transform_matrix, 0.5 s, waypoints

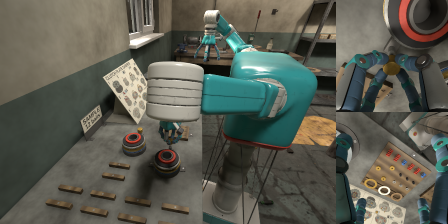R 280 -292 1152, 0 0 -100, 0 100 0, 126, tips 0 -72 123, 71 0 123, 0 71 123, -71 0 123. L 321 266 925, 0 0 -100, 6 100 0, 19, tips 0 15 123, 16 0 123, 0 -18 123, -17 0 123. Camera 155 756 1366, 29 -81 -51, -94 -34 1
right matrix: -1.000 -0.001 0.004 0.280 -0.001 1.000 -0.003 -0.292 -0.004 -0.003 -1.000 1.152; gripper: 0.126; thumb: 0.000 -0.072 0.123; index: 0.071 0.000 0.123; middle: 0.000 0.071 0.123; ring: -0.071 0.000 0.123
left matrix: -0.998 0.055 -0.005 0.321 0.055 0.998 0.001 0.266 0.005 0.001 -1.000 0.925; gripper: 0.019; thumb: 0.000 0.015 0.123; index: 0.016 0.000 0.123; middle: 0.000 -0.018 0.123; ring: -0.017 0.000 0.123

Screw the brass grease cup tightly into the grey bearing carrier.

right matrix: -1.000 -0.001 0.005 0.280 -0.001 1.000 -0.003 -0.292 -0.005 -0.003 -1.000 1.152
left matrix: -1.000 0.021 -0.010 0.320 0.021 1.000 -0.004 0.266 0.010 -0.004 -1.000 0.907; gripper: 0.004; thumb: 0.000 0.004 0.118; index: 0.002 0.000 0.116; middle: -0.001 -0.002 0.115; ring: -0.003 0.000 0.116
